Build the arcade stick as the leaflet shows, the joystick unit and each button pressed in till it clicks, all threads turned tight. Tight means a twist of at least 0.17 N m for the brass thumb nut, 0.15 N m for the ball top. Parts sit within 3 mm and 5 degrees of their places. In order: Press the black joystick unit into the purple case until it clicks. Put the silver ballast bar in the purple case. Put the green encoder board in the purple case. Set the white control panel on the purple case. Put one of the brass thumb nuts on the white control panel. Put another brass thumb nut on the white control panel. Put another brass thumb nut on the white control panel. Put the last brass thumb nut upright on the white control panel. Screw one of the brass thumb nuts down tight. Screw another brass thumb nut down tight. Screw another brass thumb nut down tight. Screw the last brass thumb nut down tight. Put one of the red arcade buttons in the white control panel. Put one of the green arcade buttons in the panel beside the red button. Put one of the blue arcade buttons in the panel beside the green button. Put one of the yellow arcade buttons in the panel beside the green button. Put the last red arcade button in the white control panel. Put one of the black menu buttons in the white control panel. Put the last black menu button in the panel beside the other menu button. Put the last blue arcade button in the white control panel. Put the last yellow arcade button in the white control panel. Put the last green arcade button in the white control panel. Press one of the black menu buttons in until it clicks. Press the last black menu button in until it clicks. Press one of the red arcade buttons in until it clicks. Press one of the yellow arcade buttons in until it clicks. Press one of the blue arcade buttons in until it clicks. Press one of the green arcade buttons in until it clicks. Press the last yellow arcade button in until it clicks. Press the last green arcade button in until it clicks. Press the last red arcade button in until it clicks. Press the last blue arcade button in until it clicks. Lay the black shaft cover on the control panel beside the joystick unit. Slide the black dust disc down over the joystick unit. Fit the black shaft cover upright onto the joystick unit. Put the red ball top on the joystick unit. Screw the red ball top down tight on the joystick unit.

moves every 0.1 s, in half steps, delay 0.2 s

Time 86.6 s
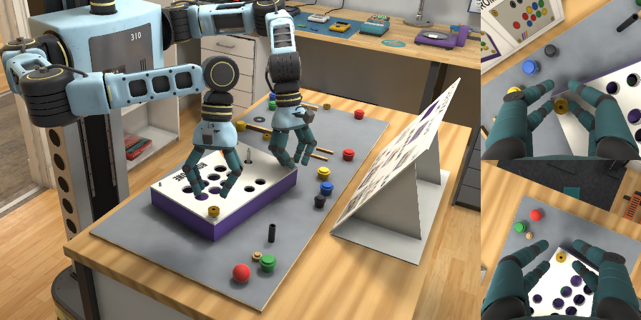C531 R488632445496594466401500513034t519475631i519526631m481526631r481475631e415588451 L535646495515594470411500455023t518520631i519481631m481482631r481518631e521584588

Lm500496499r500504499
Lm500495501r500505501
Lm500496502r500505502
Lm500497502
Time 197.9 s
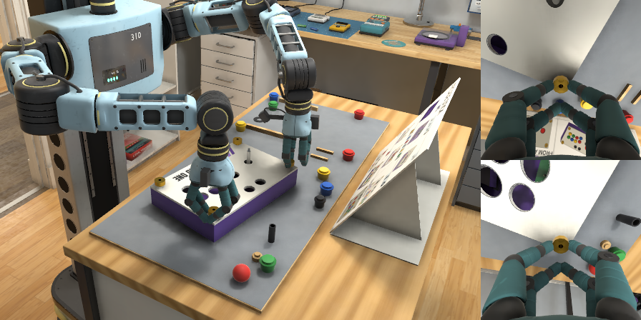C531 R487648445496600493591500457016t518484629i519516630m481505626r481495626e412590449 L537647497507600496544500590016t519516629i519484630m481496626r481505626e515578573

R488498521500640500500 L480498492500638500500
R493496522500640500500 L478498497500638500500
R497496522500640500500 L477498500500638500500e501512497
R502498523500640500500 L477498506500638500500
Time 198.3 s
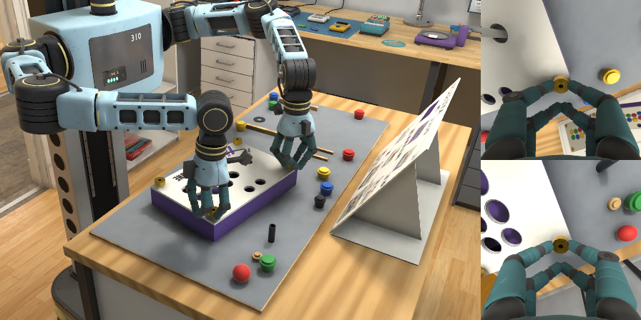C531 R484648448492600498527500404016t518484629i519516630m481505626r481495626e412591449 L534647495502600492597500526016t519516629i519484630m481496626r481505626e516582574

R506498521500640500500 L478498510500640500500
R509498518499640498500 L479498514498640501500
R512496517499640498500 L483498517500638500500
R515496512499640498500 L486498520500638500500
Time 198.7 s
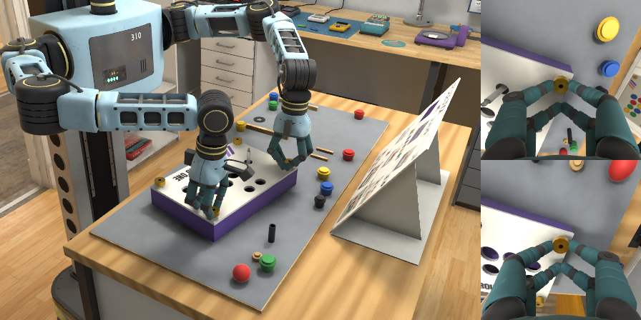C531 R485648451493600504443500418016t518484629i519516630m481505626r481495626e412591449 L530647496495600494582500443016t519516629i519484630m481496626r481505626e517584574

R518498508502640499500 L489498523500638500500
R518498504500640500500 L494498524500638500500
R518496498500640500500e503494503 L498498524500638500500
R517496494499640498500e505488502 L504498522500638500500
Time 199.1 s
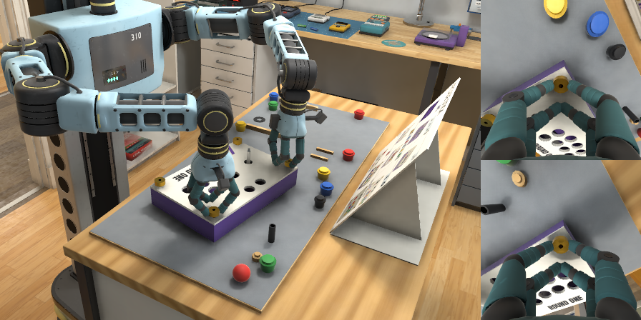C531 R488648453499600508400500491016t518484629i519516630m481505626r481495626e412591449 L528647499492600499509500400016t519516629i519484630m481496626r481505626e517586575

R516496490499640498500 L507498521500638500500e498502494
R512498487499640498500 L511498517500640500500e498502494
R509498484500640500500 L514498516500640500500e499500496
R504496482500640500500 L517498511500638500500e499504496
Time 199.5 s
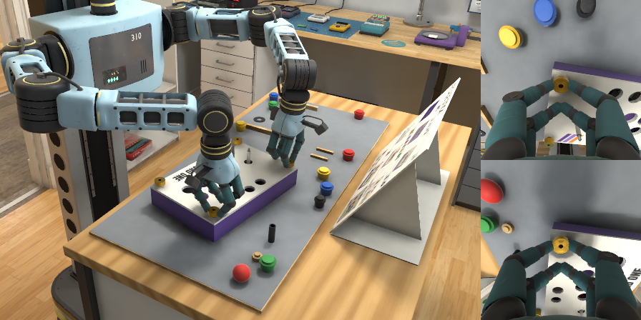C531 R492648452506600506430500571016t518484629i519516630m481505626r481495626e412589449 L529648502494600506430500428016t519516629i519484630m481496626r481505626e517586575

R500496481500640500500 L517498507500638500500e499504496
R495498481498640501500 L518498502500638500500e499506496
R491498482498640501500 L518498498500640500500e499506496
R486496484500640500500 L515498495500640500500e499502496
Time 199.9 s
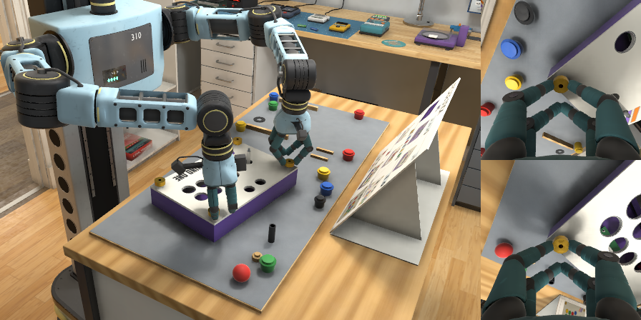C531 R493648448508600500510500600016t518484629i519516630m481505626r481495626e412587449 L533648504501600509400500507016t519516629i519484630m481496626r481505626e517587575

R483496487499640498500 L514498491500638500500t500471484i500543468m500532474
R484496491500616500500t500516493i500474487m500482489r500518489 L509498490500614500500t500484494i500525488m500518489r500482489
R488496496498572501500t500501500i500500499m500501500r500500499 L504498494500572500500t499500500i500501500m500499500r500499500
R494496500500532500500t500498500i500502500m500502500r500498500 L500498500500534500500t500502500i500498500m500498500r500502500
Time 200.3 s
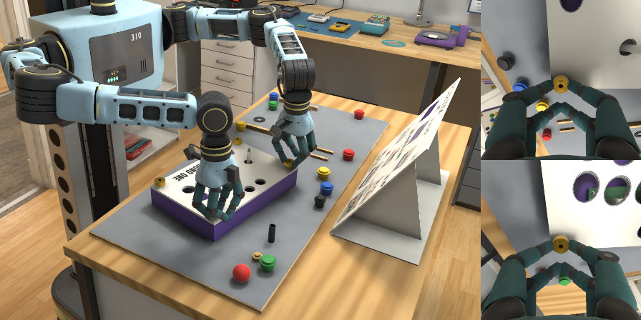C531 R491648445505600493582500557016t518484629i519516630m481505626r481495626e412586449 L536648502507600505440500580016t519516629i519484630m481496626r481505627e517587575

Rt500496500i500504500m500504500r500496500 Lt500504500i500496500m500496500r500504500
R499498503500502500500t500492500i500506500m500512502r500488502 L499500503t500508500i500493499m500488501r500512501
Rt501490501i500508500m500514503r500486503 Lt500508501i500493500m500486503r500514503
Rt501495501i500505500m500514503r500486503 Lt500504501m500486503r500514503
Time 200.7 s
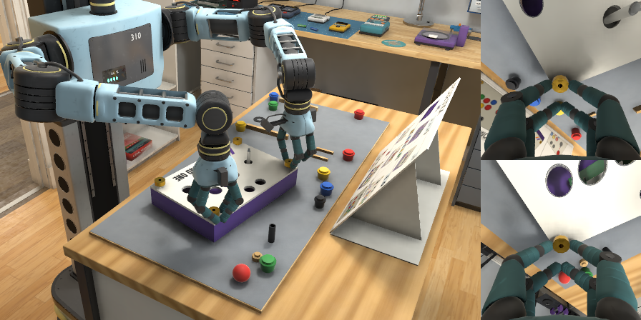C531 R490648444503600492593500537023t518481630i519520630m481508627r481492627e412586449 L537647501508600504460500592023t519519630i519480631m481492627r481508627e517587575

Ri500502501m500510503r500490503 Lt500501501i500498501m500490503
Lt500500501m500493502r500506502
R499500503500492500500m500504501r500496501 L497498503500492500500
R504500505500452500500 L494498506500452500500
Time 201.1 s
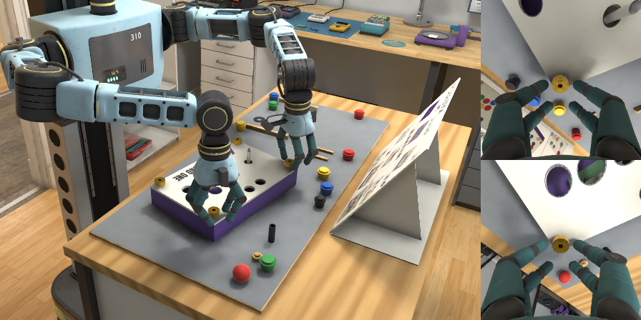C531 R491648445503600492593500537035t519474631i519526631m481523630r481478630e412586449 L537648501508600504460500592035t519525631i519474631m481478630r481522630e517587575

R510498509500406500500 L490498512500406500500
R512498515500374500500 L486498514500374500500r500501500
R511498517500362500500 L482498515500364500500
R506500521500360500500 L480500509499362498500
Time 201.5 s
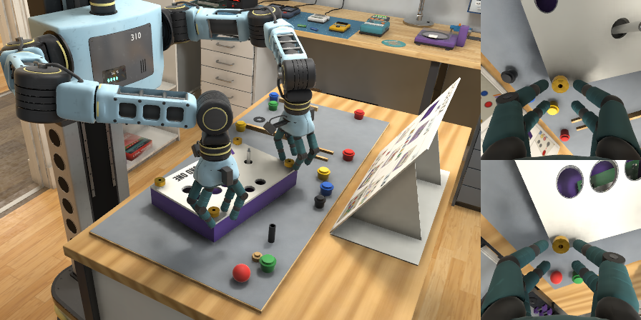C531 R492648445506600494573500568034t519475631i519525631m481525631r481475631e412587449 L536648502506600506430500571035t519525631i519474631m481475631r481525631e517587574

R502498523500360500500 L477500506500362500500
R497498522500360500500 L477500502500360500500e498496494
R493500522500360500500 L478498497500360500500
R490500519499360498500 L480498492500362500500
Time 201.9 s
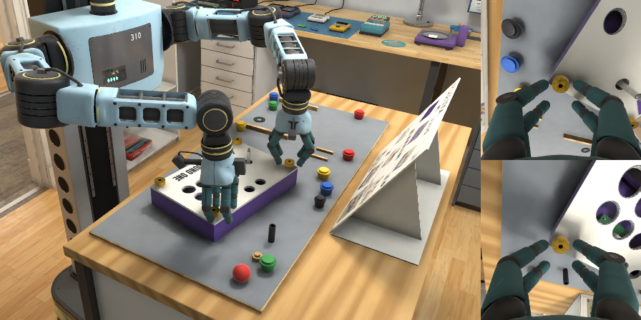C531 R493648449508600500495500600034t519475631i519525631m481525631r481475631e412589449 L532648504499600508400500493035t519525631i519474631m481475631r481526631e517587575

R485500518499360498500 L483498489500362500500
R482498515500360500500 L486498486500362500500
R481498511500360500500 L490498484500362500500
R479498506500360500500 L494498483500362500500
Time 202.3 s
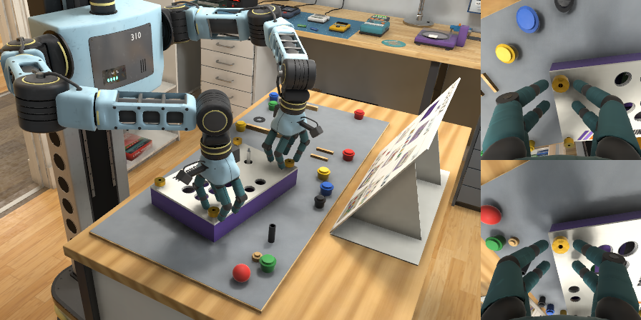C531 R491648452505600506420500560034t519475631i519525631m481525631r481475631e412590449 L529648502493600505441500419035t519525631i519474631m481475631r481526631e517586575

R477498502500360500500 L498500482500360500500e496490495
R478500497500360500500 L502500482500360500500
R478500493500360500500 L507498483500362500500
R481500490500362500500e505498502 L512496485500362500500
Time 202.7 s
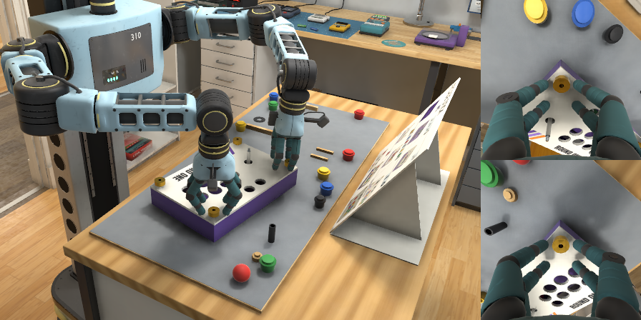C531 R488648453498600508403500477034t519475631i519525631m481525631r481475631e412591448 L528648498492600498524500403035t519525631i519474631m481475631r481526631e517585574

R484498486500362500500e505496502 L513498489500362500500
R489498483498360501500e508496504 L516498492500362500500
R493498481498360501500e503500503 L518500496499362498500
R498498482500360500500e503496503 L520498501499360498500
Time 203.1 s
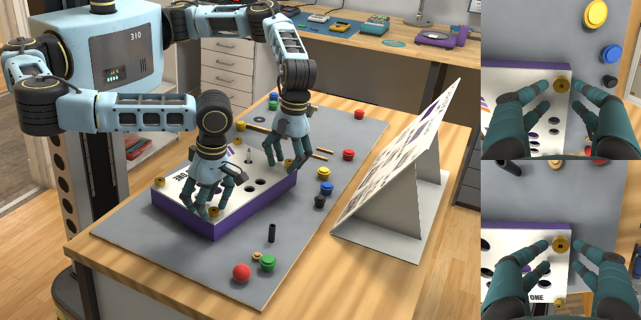C531 R485648451493600504455500411034t519475631i519525631m481525631r481475631e412591449 L530648495496600493589500455035t519525631i519474631m481475631r481526631e516582574

R502498482500360500500 L519498506500360500500
R507498483500360500500 L517498511500362500500
R510498486500360500500 L513498512500362500500
R513500489500360500500 L512498517500362500500
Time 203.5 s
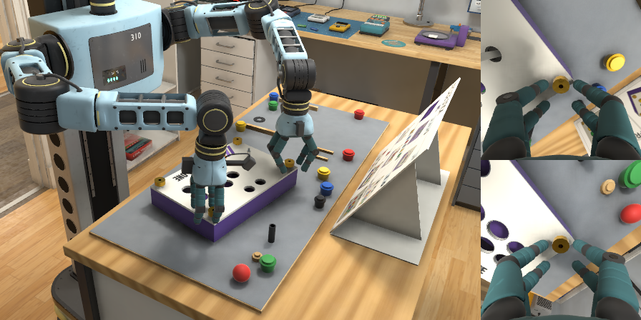C531 R485648447493600497540500408034t519475631i519525631m481525631r481475631e412590449 L534648495503600493592500540035t519525631i519474631m481475631r481526631e516580574

R514498491498368501500t500505500i500494500m500494500r500505500 L509498518500368500500t500493500i500506500m500506500r500494500
R511498494498406501500t500511500i500489500m500489500r500511500 L505498515500406500500t500496499i500505499m500505499r500495499
R506498498500448500500t500504501i500497500m500497500r500503500 L501498508499450498500t500486495i500521493m500521493r500478493
Rt500508498i500485495m500486496r500514496 L499498504500482500500t500495500i500505500m500505500r500495500
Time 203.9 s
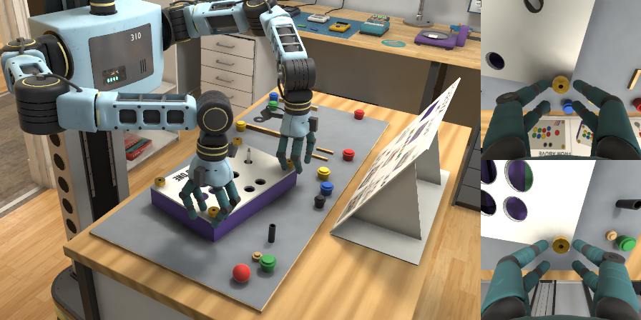C531 R487648444497600492595500469030t519477631i519523631m481523631r481476631e412591449 L537648498508600498532500595030t519522631i519476631m481477631r481524631e515578573

Rt500519491i500469484m500470485r500529485 Lt500500501i500499501m500503501r500497501
Rt500530483i500456470m500457471r500542471 Lt500502501i500499501m500497502r500503502
Rt500530482i500456467m500464472r500536473 Lt500488495i500520492m500516493r500483493
Rt500531482i500455466m500469475r500531476 Lt500476488i500537479m500534479r500466479
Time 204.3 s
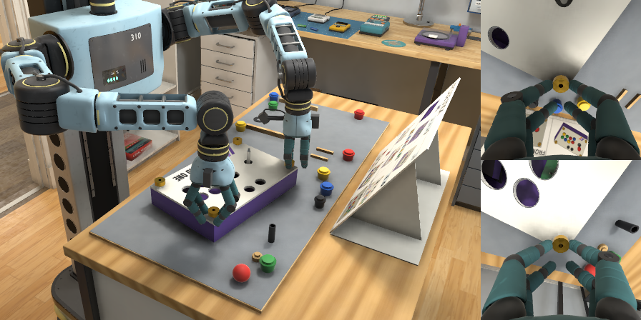C531 R488648444498600492599500483017t519483630i519517630m481505626r481494626e412591449 L537647498508600499519500598022t519519631i519481631m481485630r481515630e514578573

Ri500455467m500470476 Lt500470482i500544468m500540469r500460468
Rt499530483 Lt500471483i500542469m500531475r500469474
Lt500470483i500543468m500532474r500468474
R499496503
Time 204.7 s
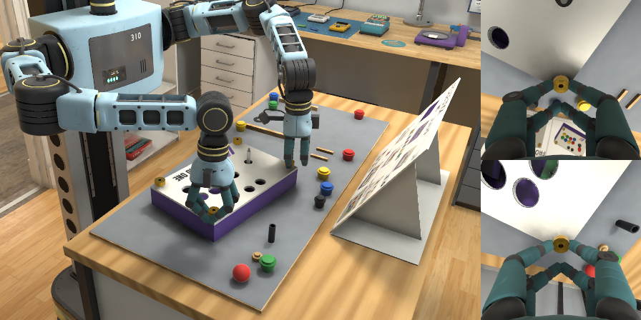C531 R488648444499600492599500483016t519484629i519516630m481505626r481495626e412591449 L537648498508600499519500598016t519516629i519484630m481495626r481505626e515578573

hold
hold
R491496505500548500500 L494498496500548500500
R484496510500596500500 L491498488500596500500
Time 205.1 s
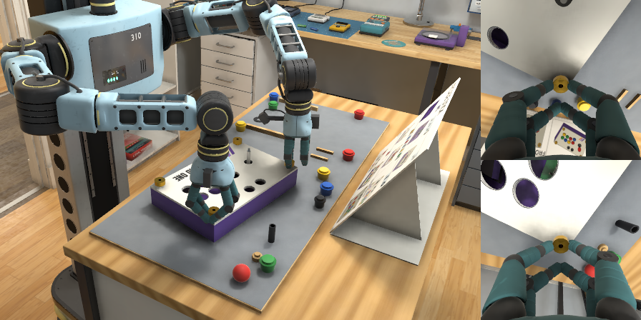C531 R488648444498600492598500483016t518484629i519516630m481505626r481495626e412591449 L537648498508600499519500598016t519516629i519484630m481495626r481505626e515578573

R481496513500630500500 L486498486500628500500e503514497
R483496517500638500500 L483498487499636498500e504514499
R486496520500640500500 L480498490499638498500e503514503
R491496522500640500500 L477498495500640500500e504518499
